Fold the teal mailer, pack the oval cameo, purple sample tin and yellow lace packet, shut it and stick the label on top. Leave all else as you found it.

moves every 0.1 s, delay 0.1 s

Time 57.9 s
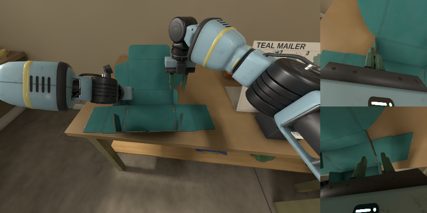C548 R518586349501598483600500503037e564541297 L459597351498572570600500503002e395529283 E500548

R498530501500500500466
R497518500e498506500
R496506500
R497500500
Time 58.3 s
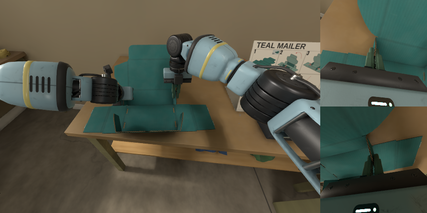C548 R517596349501598482600500503003e563547297 L460597351498572569600500503002e395530283 E500548

L499501501501500500528
R499500500
L500497498
L500486485e496489495
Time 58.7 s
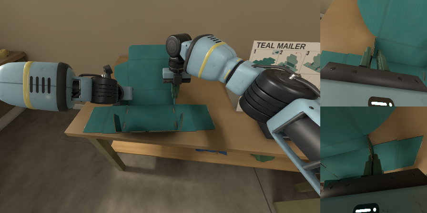C548 R517596349501598482600499503002e562546297 L459597351498572569600500503025e395530283 E500548

R500500500502500500500 L500476474500500500507e490483490
R500500497508500500500 L500479470497500500500e491484490
R500501495514500500500 L499488471494500500500e492487491
R501502493517500501500 L499493471492500500513
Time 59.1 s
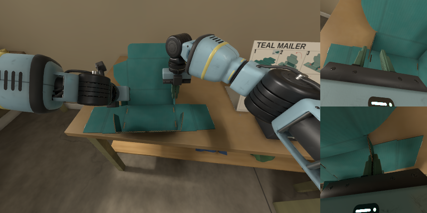C548 R517596348501599489600499503002e566546297 L459589340498574568600500503037e392524280 E500548

R501503491520500501500 L497500464488500500500
R500503489523500500500 L496504461486500500500
R499505488524500500500e532501492 L498504475491500500500
R500506489524499500500 L500502492
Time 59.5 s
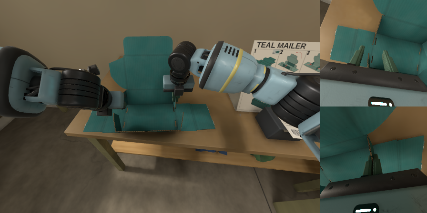C548 R517597344500598521600499502002e582548295 L458588325498584555600500503050e388521276 E500548

R500507490524499500500
R500507491521499500500
R499504494512499500500
R499501498504500500500
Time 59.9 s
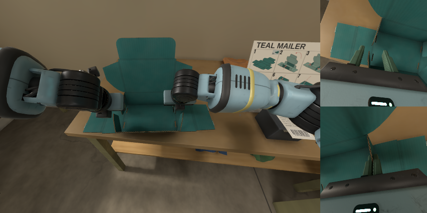C548 R517600340499586551600500503002e592551292 L458589325498584554600500503050e388521276 E500548

hold
hold
L500514498
L500528497499500500495e503512506
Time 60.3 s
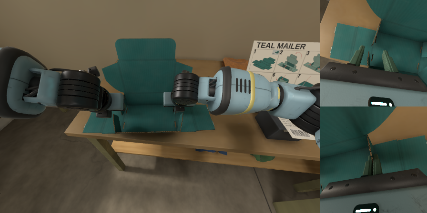C548 R517600339499586552600500503002e592551292 L458589325498584554600500503050e388521276 E500548

L499535497e504515507
L500532498500500500493e504517507
L500525500e504515506
L501517503500500500494e502508504
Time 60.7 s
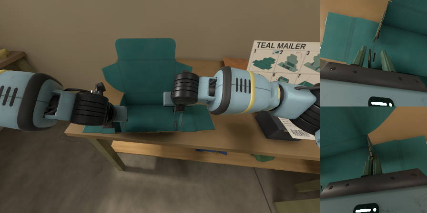C548 R517600340499586552600500503002e592551292 L458605323498585553600500503040e389529279 E500548

L502509508
L502504512499500500495
L502501515
L502502515500500500495
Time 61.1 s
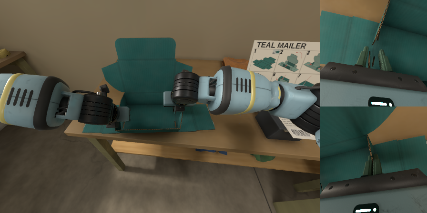C548 R517600339499586552600500503002e592551292 L459607328498585552600500503029e391530281 E500548

L501503514
L501503513501500500476
L502502509
L502502503500500500500
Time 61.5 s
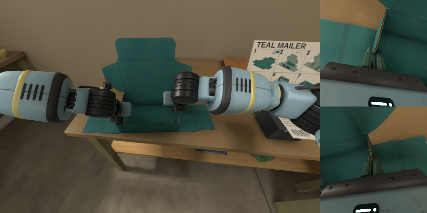C548 R517600339499586552600500503002e592551292 L460607333498585553600500503004e393531282 E500548

hold
R500500500501499500528
R500499500
R500496499
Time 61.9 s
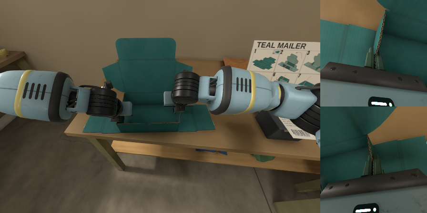C548 R517600339499586551600500503002e593551291 L460608333499585552600500503002e393531282 E500548

R501483491e505489499
R504469483499499502524e513483496
R510464481496497507500e525484490
R520470485492496511509
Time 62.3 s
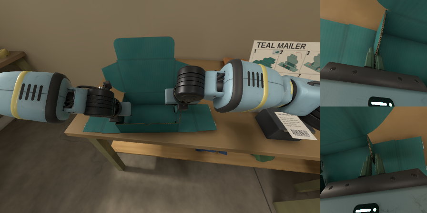C548 R520590334495587550600502505025e598546290 L460608333499585552600500503003e394531283 E500548

R531481492488495513500
R536487496486493515494 L499500501
R539494499485493517500 L499500501
R540500500485494518486
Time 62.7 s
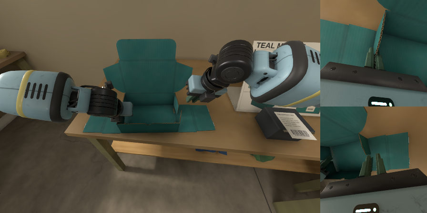C548 R532584331476591533597522511014e612546282 L460608333499586552600500503002e393531283 E500548

R539509500487495518500
R537517500488496517500
R537522500488497517500
R536524500489498517500e516513478
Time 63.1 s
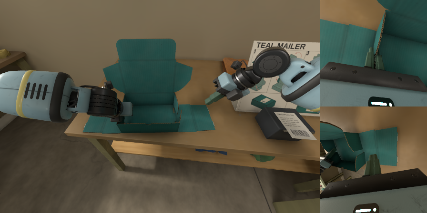C548 R549589331450586512587549510000e626552269 L460608333499586552600500503002e393531282 E500548

R536526500489498517500
R534524500490498516500
R521514499494498510500
hold
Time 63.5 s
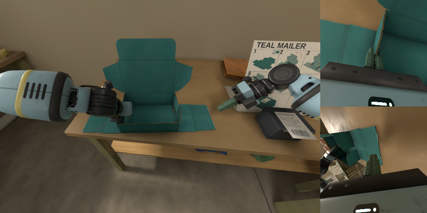C548 R564598332430572498572570503000e631559261 L460608333499586552600500503002e393531282 E500548

R499500500500500500500
hold
R500504500500500501500 L500501500501500500504
R498516501499499505500 L500500500501500498500
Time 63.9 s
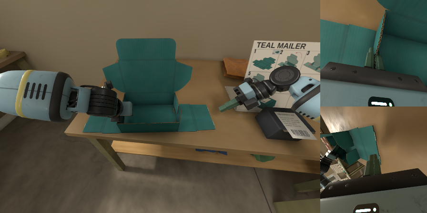C548 R564599332429570498570571503000e631560261 L460608333498585552600500503003e393531282 E500548

R497526502499499508500 L499500500501500495500
R498520501500499506500 L499500501501500493500
R499507500500500502500 L499500501501500493500
L499500501501500494500
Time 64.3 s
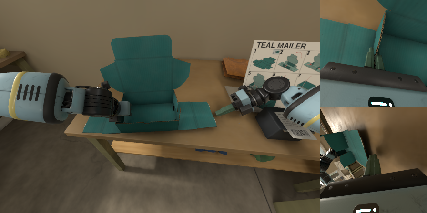C548 R563606332424564496564576503000e629565261 L459608333505585553600492504003e389533280 E500548

R498500500 L499500500501500494500
R492500500
R484500500
R480500499
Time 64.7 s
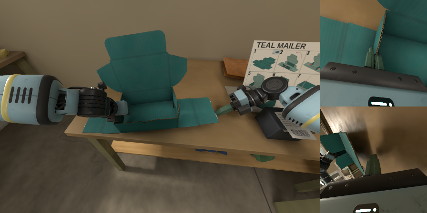C548 R560606332424565496565576503000e628565262 L459608333509584553599487504003e387534278 E500548

R481499499
R489496500 L500500500500500501500
R496492500 L501500500500500503500e506495504
R498490500 L501500501501500505500e509493506
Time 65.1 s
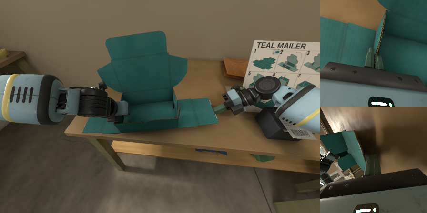C548 R554605332424565496565576503000e627566263 L459608333508585552599488504003e387534279 E500548

R497490500e501494501 L502500501501500505500
R495490500e500493503 L501500500500500505500
R492487500 L501500500500500505500
R484476499 L501500500500500504500
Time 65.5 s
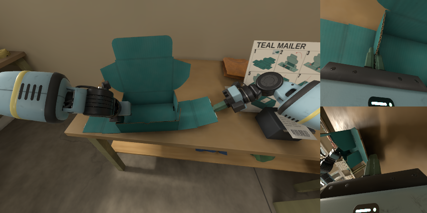C548 R553601332424565496565576503000e627563264 L460608333501585552600496504003e391531281 E500548

R476465499500500500520 L501501500501500503500
R474466499500500498500 L500502500
R475472499500500495539 L500504500
R474477499500500495500
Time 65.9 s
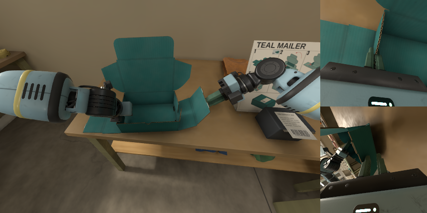C548 R543588331426567496567574503025e626560267 L460608333500585553600498503003e393531282 E500548

R471483499500499496532e487488516
R468491499500500497500
R465496500501500497500 L499504500
R466504500502500498500 L499505500500500501500
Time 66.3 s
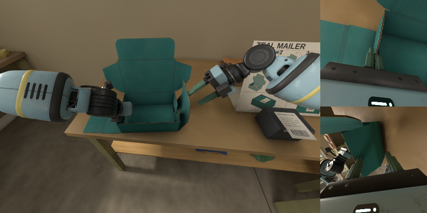C548 R530582331430571496571570503064e620555274 L460608333499585552600499503003e393531283 E500548

R468510501504500499496 L499505500499500500500
R471517503508500497500 L499506500498500500500
R475522505511501492494 L499507500497500500500
R484519504513502485500e488487511 L499507500496500500500
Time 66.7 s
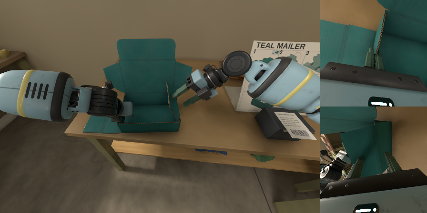C548 R517587331433575503575566509055e613556280 L460608334498586552600500503003e394531283 E500548

R492514503514503479495 L499508500496500500500
R496510502513505476500
R497510501511507475496 L499507501
R498510500511508474500
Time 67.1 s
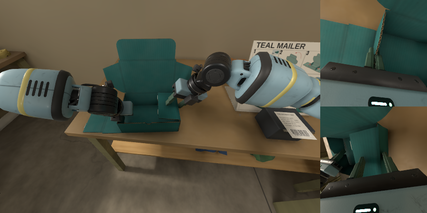C548 R513592332460589523592537515046e606549286 L460608334498587550600500503003e394531283 E500548

R499511499511508476494
R501516499509507480500
R502521499506505486494
R502521503500503492500e486503505
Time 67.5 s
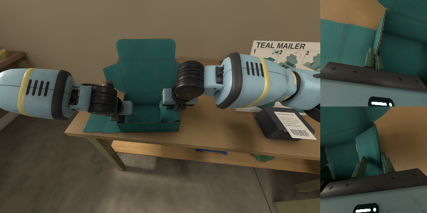C548 R514596332494591541600504506036e594543292 L460608334498587549600500503003e394531283 E500548

R501519507495501497494e491504503
R501516510493500500495
R500515509493499501494
R501510506
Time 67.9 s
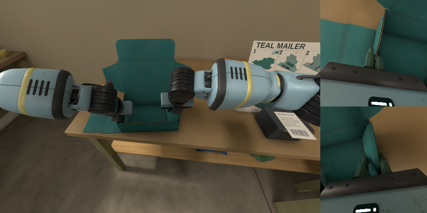C548 R515603335499593537600500505030e590544293 L460609334498587549600500504003e394531283 E500548

R501504503498500500494
R502503502
R503503502499500500494
R504502501
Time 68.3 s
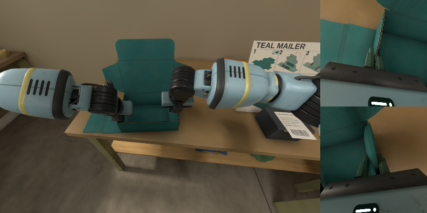C548 R515603336498594535600501505024e590545293 L460609334498587549600500504003e394531283 E500548

R504502501499500498504
R504501501
R505501501499500498504
hold
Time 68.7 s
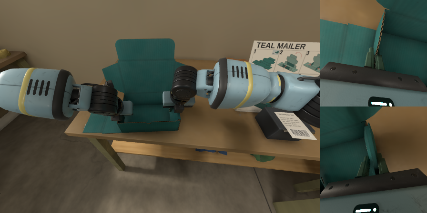C548 R516603336496594535600502505022e591545293 L460609334498587549600500504003e394531283 E500548

R504501501499500497504
hold
R502501501500500498504
hold
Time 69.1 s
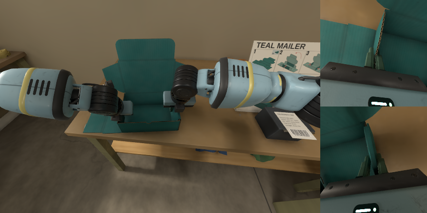C548 R516603336497594534600501505018e591545293 L460609334498587549600500504003e394531283 E500548

R502502501500500498504
hold
R501502501499500498504
R500502501499500498510
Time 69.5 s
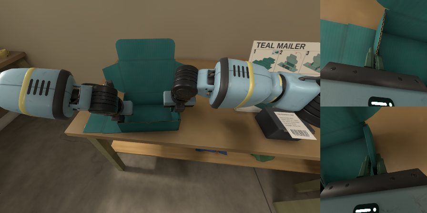C548 R517603336497594534600501505015e591545293 L460609334498587549600500504003e394531283 E500548

R497503501500500498503
R494503500500500499513
R494502500
R493498496502499500513
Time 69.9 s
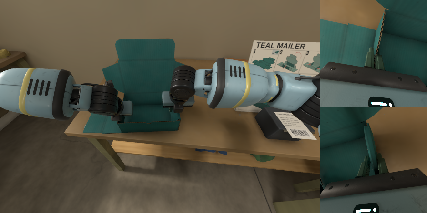C548 R515603336498594534600500505029e590545293 L460609334498587549600500504003e394531283 E500548

R498490490507500500500
R501489489507500500495
R500497498501500500500
R499506507496500500495
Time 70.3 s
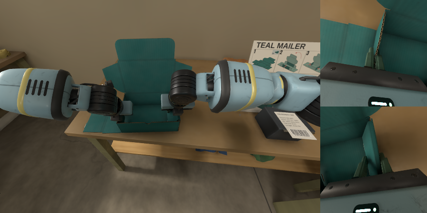C548 R515601332498591541600500505033e590544293 L460609334499587549600499503003e393531283 E500548

R500511510494500500500
R500510508495500500494
R501505505498500500496e500499500
R501502502500499500495
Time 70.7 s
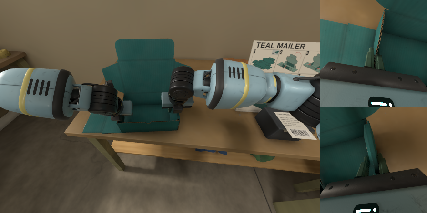C548 R515604335499594534600500505023e589546293 L460609334498587549600500504003e394531283 E500548

R502500501500500500500
R503500501
R502500501500500500494
R503499501
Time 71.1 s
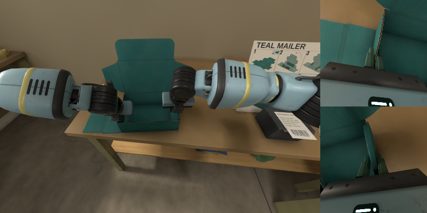C548 R516604335498594534600500505019e590545293 L460609334498587549600500504003e394531283 E500548

R503499501500500499494
hold
R501500501500500499495
hold
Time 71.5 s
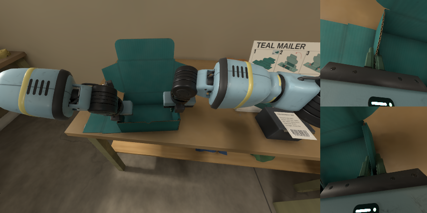C548 R517603336498594534600501505013e591545293 L460609334498587549600500504003e394531283 E500548

R501500501500500499496
hold
R499500501500500499497
R499499501500500500500
